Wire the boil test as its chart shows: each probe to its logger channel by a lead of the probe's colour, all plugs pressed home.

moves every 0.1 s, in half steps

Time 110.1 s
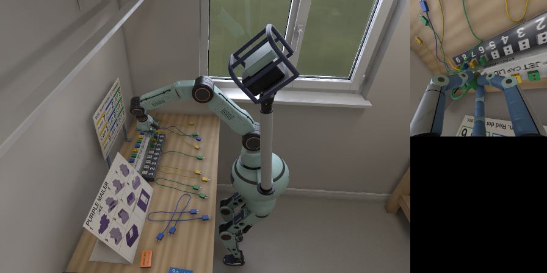C539 R424756577508594533414523455013t500481645i505503639m485512646e499673549

R415520477569488503500
R429540478554492504500
R453550484533496503500m508485493
R474552489517496500500
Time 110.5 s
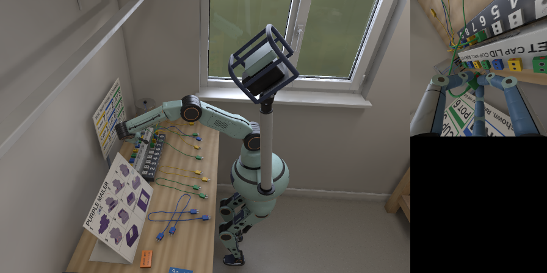C539 R406762573504570571416541465013t500481645i505503639m485512646e485692539

R489538494t500509497i503501502m506486495
R498520499t500505498i507504504m501491498
R500510500t500504498i508505504m501493498
hold
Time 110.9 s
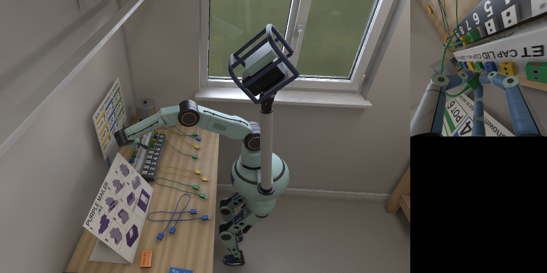C539 R405768573503568573416542465019t500480645i510506642m482510646e483696537

hold
Rt500504499
hold
R500500500499500502500
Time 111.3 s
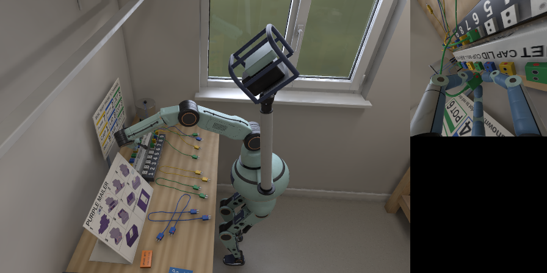C539 R404768573503568573416542465022t500480645i513508643m481510646e483696537

R500506500499500504500
R500510500499502504500m505495497
R500512500499502504500
R498510499499500504500
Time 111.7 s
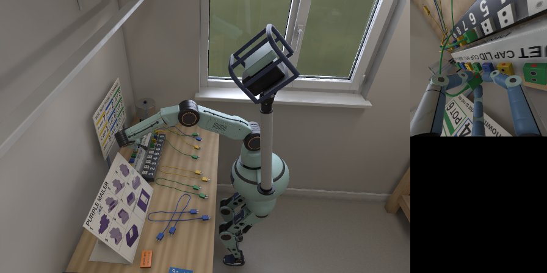C539 R404770572502569573415539465022t500480646i513508643m481510646e483696538

R498508499499500504500
R500506500
R500508500
R500506500
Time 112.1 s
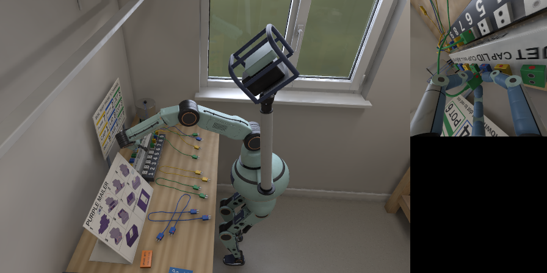C539 R404771572501569572414538465022t500480646i513508643m481510646e483696538

R500504500
R500504500
R500504500
R501506498m506495498
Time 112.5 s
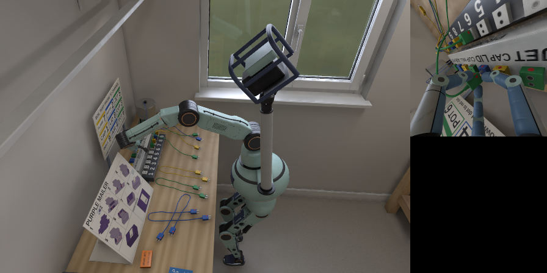C539 R404772572501569572414538465022t500480646i513508643m481510646e483696538

Rt500506498i498499500m508494497
R499506497t500507497i498498499m511494496
Rt500509496i497498499m513493494
Rt500510495i497498498m514492493
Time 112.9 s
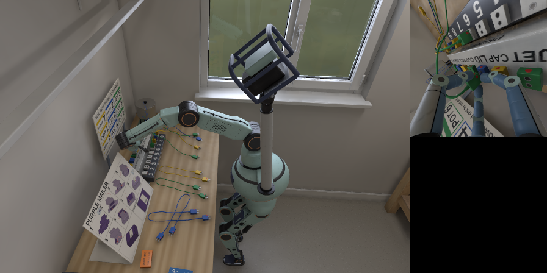C539 R404772572501569572414538465019t500481645i510506642m482511646e483696537

R500504500t500510495i495497497m515490492
hold
hold
R501508503i498499499m515488492
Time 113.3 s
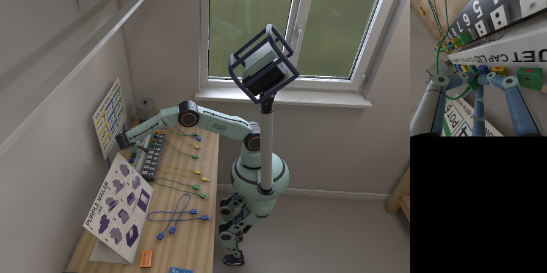C539 R404773572500569572414538465015t500482644i506503640m483512646e483697537

R501510504t500510496m515488491
R501512504
R501510503
hold
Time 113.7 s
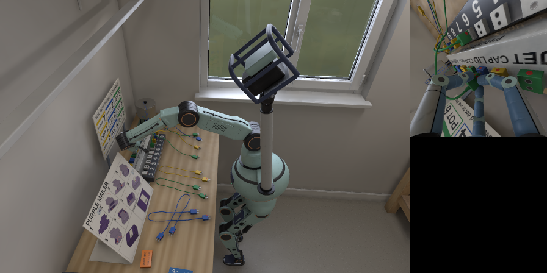C539 R404774572500569573414537465014t500482644i505503639m483511646e483697537

hold
R500504500t500512494i497498498m518486489
R500500500i495497497m517488491
Rt500504498i499499499m506496497
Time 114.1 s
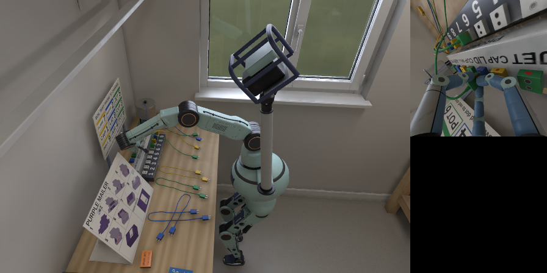C539 R404773572501569572414538465012t500482644i503502638m483512646e483697537

Rt500499500i503502501m499500500
Rt500496500i506504502m497501500
Rt500495501i506504502m497501500
hold
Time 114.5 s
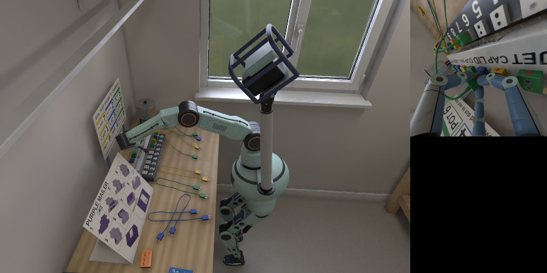C539 R404774572501569572414538465018t500479644i505503638m480514646e483697537

Rt500499501m498500500
Rt500501500i504502502m499500500
R500500500497502501500t500498500i511506504m498501500
R500498506482510511500t500496501i518510507m497501500
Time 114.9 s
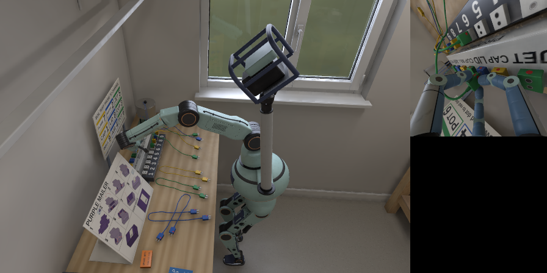C539 R404773572501571571413536465022t500477645i507504639m478514646e483697538

R499494515463520521500t500493501i524513508m496501500
R501492515449528531500i526515508
R502490511441534537500t500498500i522514506m499500500
R506488508436536537500t500500501i517511504
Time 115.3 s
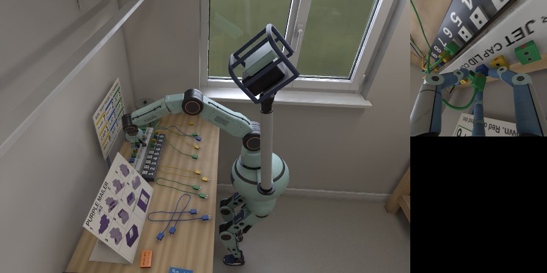C539 R405772574493592539403502478044t500471646i528516646m475515646e488686547

R506488506432536538500t500503501i505504503m502498501
R507490511439534536500i496498500
R506490513449528531500t500505500i487492498m504498500
R504492508468516519500t500502499i494497498m502499499
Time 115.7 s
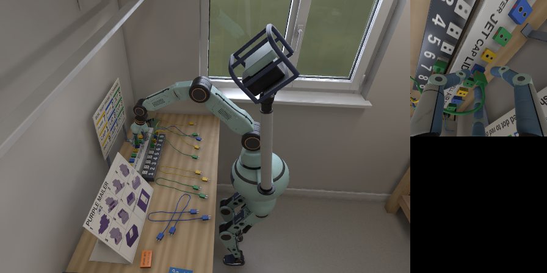C539 R405770576475597504403475505038t500475647i527516647m478513647e498675558

Rt500508497i491495496m509495496
Rt500501500i495497500m502499500
R500502500
hold
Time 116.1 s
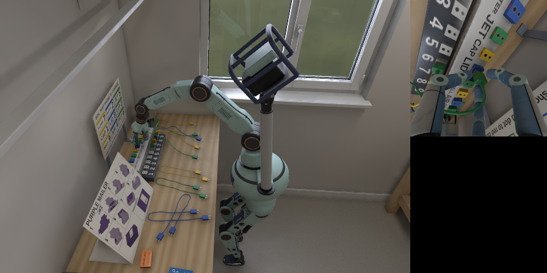C539 R405770575474597501404474506030t500478646i522512647m481511646e499674559

Rt500502500i498499499m502499500
Rt500510497i489494495m512493495
Rt500510500i490495500m509495500
Rt500506501i492495501m504497501
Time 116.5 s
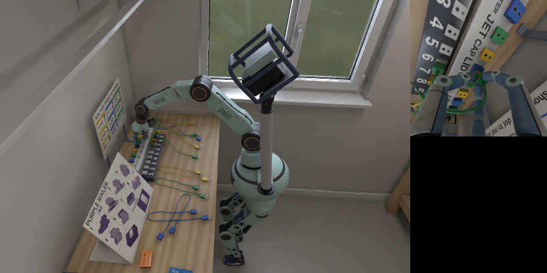C539 R405770575474597501404474506014t500486645i514508645m488507645e499674559

Ri500500502m495503502
Rt500502498i496498497m505498497
Rt500510494i487493491m515492491
Ri486492491
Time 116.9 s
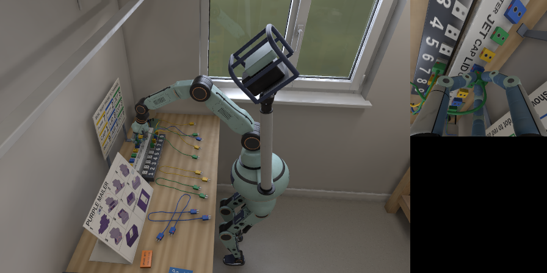C539 R405770575474597501404474506011t500488645i513507645m488506645e499674559

Rt500511494i486492491m515492491
Rt500511494i485492491m515492491
Ri484492491
Rt500512494m516492491
Ri484492490m516492490
Rt500513493i483492490m517491490
R500496500i482491489m518491489
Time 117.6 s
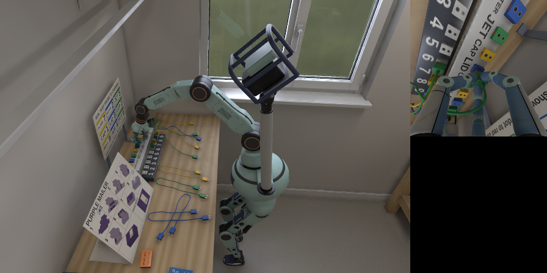C539 R405770575474597501404474506009t500488645i512506645m488506645e499674559

R500490500
R502480501t500514492i482491488
R508472501i481491488m519490488
R530476498502500501500i481490487
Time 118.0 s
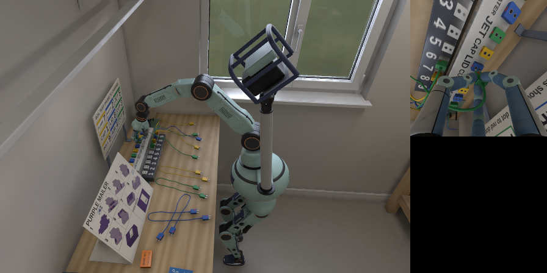C539 R407766575474597502404474506009t500488645i512506644m488506645e500672559

R554484496502502501500t500514492i480490487m520490487
R575508492503502499500
R581534492t500515491i480490486m521489486
R557552494501500496500t500516490i478489485m522489485
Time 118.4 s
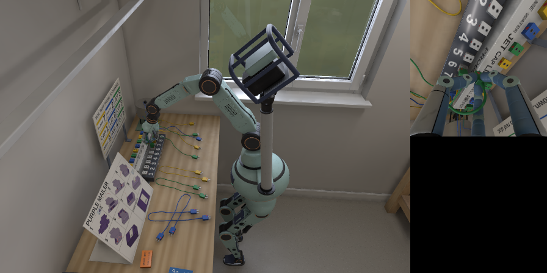C539 R422769574474596503404474506009t500489644i512506644m489506645e509664557

R530554498
R511542499501500498500
R502520501
R502508501
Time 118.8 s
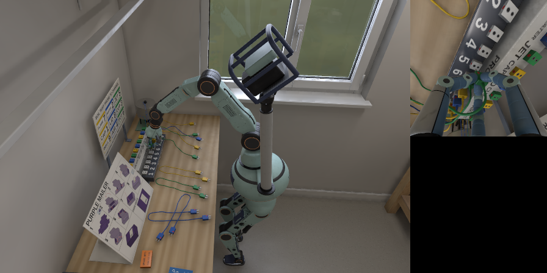C539 R424777574475597504403475506009t500489644i512506644m489506645e508665557

hold
hold
hold
R500508500
R501516498500498500500
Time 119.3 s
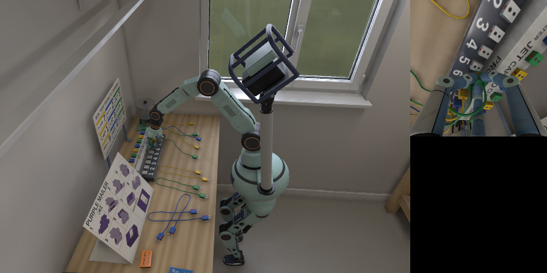C539 R425778574475597504403475506009t500489644i512506644m489506645e508665557

R501514498
R500510500
R500506500
R500506500
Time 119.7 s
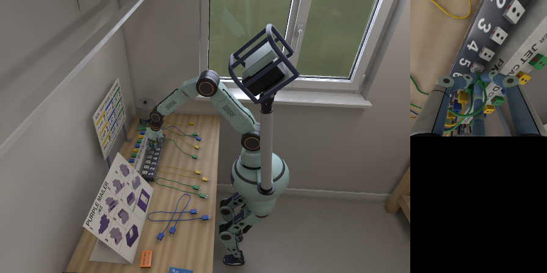C539 R425780574475597504403475505009t500489644i512506644m489506645e507666558

R498508499
R500508500
R500506500
hold
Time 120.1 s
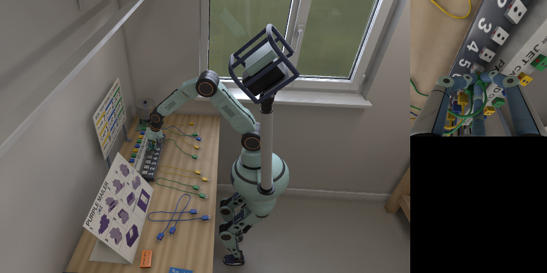C539 R424781574475597504403475505008t500489644i512506644m489506645e506667558

hold
R500510500i477488484m523488485
R502516501t500517490i476488483m524488484
R502520501i476488482
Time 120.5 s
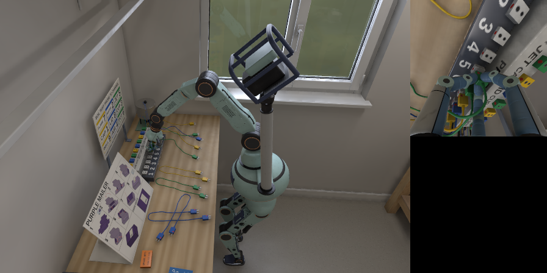C539 R425783574475597504403474505008t500489644i512506644m489506645e505667558

R503522499
R503526499
R503528499
R500522500i477487484m525486482
